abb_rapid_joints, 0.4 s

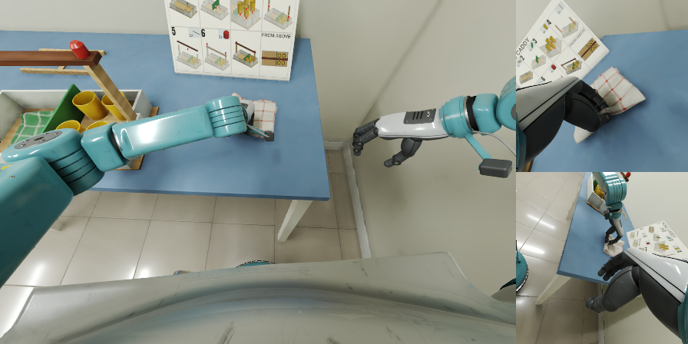R joints 57 91 -59 134 93 -46 -16, 367 -279 113, 0 0 -100, 57 82 0, 51, tips 15 14 125, 21 79 126, 4 79 125. L joints 70 16 -83 95 22 -74 72, 544 -6 13, 11 -2 -99, -98 19 -11, 1, tips 16 -41 122, 21 -57 124, 4 -57 124. Torso joints 272. Base. Camera 146 -5 488, 47 -4 -88, -8 -100 0
T_ROB_R: MoveAbsJ [57.2,90.9,-58.6,133.7,92.9,-46.0,-15.9], vmax, fine, tool0;
T_ROB_R: g_MoveTo 50.6;
T_ROB_R: Set_thumb [14.9,13.8,124.8];
T_ROB_R: Set_index [20.9,79.4,125.6];
T_ROB_R: Set_middle [4.3,79.4,125.4];
T_ROB_L: MoveAbsJ [69.7,16.4,-83.4,94.8,21.6,-73.7,71.6], vmax, fine, tool0;
T_ROB_L: g_MoveTo 1.3;
T_ROB_L: Set_thumb [15.9,-40.6,121.8];
T_ROB_L: Set_index [21.2,-56.6,123.9];
T_ROB_L: Set_middle [3.8,-57.2,123.8];
Set_torso [272.3];
Set_base [0.0,0.0,0.0];

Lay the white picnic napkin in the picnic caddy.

T_ROB_R: MoveAbsJ [57.2,90.9,-58.6,133.8,92.9,-46.0,-15.9], vmax, fine, tool0;
T_ROB_R: g_MoveTo 50.0;
T_ROB_R: Set_thumb [15.0,13.9,124.8];
T_ROB_R: Set_index [20.8,79.3,125.3];
T_ROB_R: Set_middle [4.3,79.3,125.4];
T_ROB_L: MoveAbsJ [71.3,16.1,-82.0,94.7,23.8,-74.8,70.2], vmax, fine, tool0;
T_ROB_L: g_MoveTo 0.0;
T_ROB_L: Set_thumb [16.8,-48.6,118.8];
T_ROB_L: Set_index [20.9,-51.0,121.9];
T_ROB_L: Set_middle [3.8,-54.8,123.0];
Set_base [0.0,0.1,0.0];
